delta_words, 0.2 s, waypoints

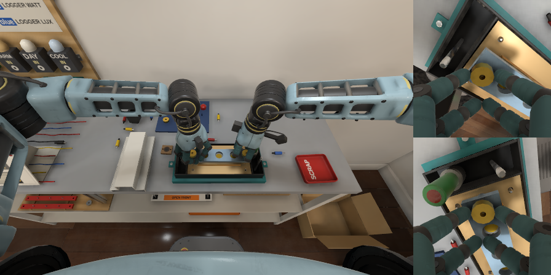R 111 475 279, -10 99 3, -30 0 -95, 25, tips 18 -20 130, 19 22 131, -19 8 127, -19 -8 127. L -36 475 258, 6 99 -9, 81 0 59, 25, tips 18 20 131, 19 -20 131, -19 -8 127, -19 8 127. Base. Head 0 55. Camera 1364, 0 82 57, 100 0 0

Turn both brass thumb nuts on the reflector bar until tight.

R up 1 near 12 ccw 35 open 2t500499500i500501500m500502500r500498500 L right 7 up 2 away 8 ccw 34 open 2t500501500i500499500m500498500r500502500 B500500500
